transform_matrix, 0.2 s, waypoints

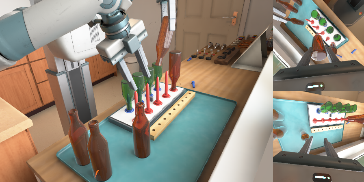R 594 -195 263, 3 41 -91, 19 89 40, 50. L 521 113 358, 19 -22 -96, -77 58 -28, 57. Base. Camera 909 -606 498, -55 69 -47, 80 60 -5
right matrix: -0.981 0.191 0.034 0.594 0.188 0.894 0.406 -0.195 0.047 0.405 -0.913 0.263; gripper: 0.050
left matrix: -0.613 -0.766 0.193 0.521 -0.788 0.576 -0.217 0.113 0.055 -0.285 -0.957 0.358; gripper: 0.057
base: 0.000 0.000 0.000

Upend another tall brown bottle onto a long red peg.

right matrix: -0.975 0.223 0.018 0.606 0.222 0.952 0.210 -0.214 0.029 0.209 -0.977 0.246
left matrix: -0.613 -0.765 0.196 0.521 -0.782 0.623 -0.015 0.118 -0.111 -0.163 -0.980 0.356; gripper: 0.047
